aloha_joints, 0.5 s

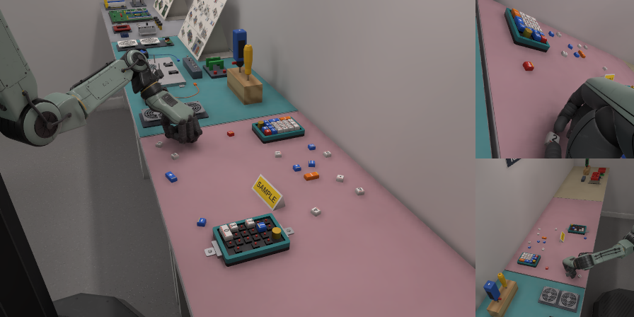R joints -71 4 94 -39 -96 84, 341 367 4, 4 -1 -100, 95 -31 4, 8, tips 22 37 128, 24 75 130, 8 53 89, -14 48 79. Torso joints 764. Base. Camera 647 -620 603, -12 83 -54, 99 14 0
[-1.247, 0.072, 1.647, -0.687, -1.679, 1.472, 0.07, 0.022, 0.037, 0.128, 0.024, 0.075, 0.130, 0.008, 0.053, 0.089, -0.014, 0.048, 0.079, 0.764, 0.000, 0.000, 0.000]

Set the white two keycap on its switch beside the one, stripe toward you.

[-1.247, 0.071, 1.648, -0.687, -1.678, 1.472, 0.00, 0.022, 0.041, 0.129, 0.024, 0.068, 0.131, 0.008, 0.053, 0.090, -0.012, 0.048, 0.080, 0.764, 0.000, 0.000, 0.000]
